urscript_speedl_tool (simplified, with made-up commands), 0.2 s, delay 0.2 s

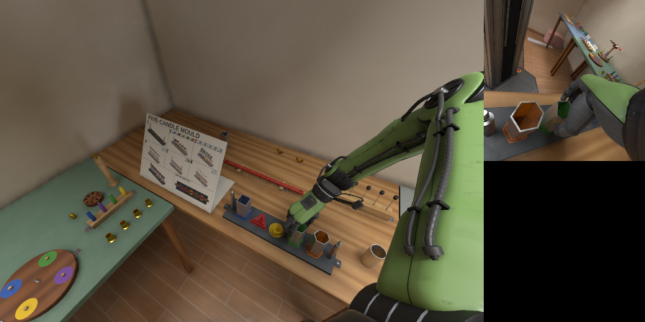R 188 605 317, -1 100 1, -91 0 -42, 51, tips 15 14 124, 24 80 125, 6 79 125, -10 40 66. Base. Camera 1488, 0 69 72, 100 0 0

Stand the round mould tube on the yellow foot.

speedl(in_tool([-0.004, 0.002, -0.112, 0.00, 0.00, 0.00]), a=5)
rq_move(120)
set_thumb([0.000, 0.000, 0.000])
set_index([0.000, 0.000, 0.000])
set_middle([0.000, 0.000, 0.000])
set_ring([0.000, 0.000, 0.000])
set_base([0.000, 0.000, 0.00])
